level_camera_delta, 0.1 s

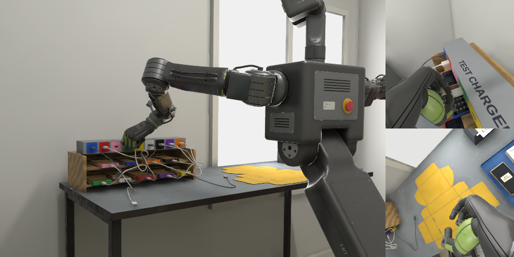R 528 36 1803, -77 42 -48, 1 77 64, 8, tips 17 30 107, 18 64 108, 6 44 74, -10 40 66, -21 39 59. L -251 157 1490, -27 89 36, 82 2 57, 0, tips 18 -41 105, 19 -51 107, 6 -45 63, -10 -41 57, -22 -41 52. Base. Camera 303, 0 5 100, 100 -1 0

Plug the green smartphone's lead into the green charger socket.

R499501501500500500501t500500500i500500500m500500500r500500500l500500500 L497498510500501500500t501491495i502510494m500500499r500498499l500499500 B500500500
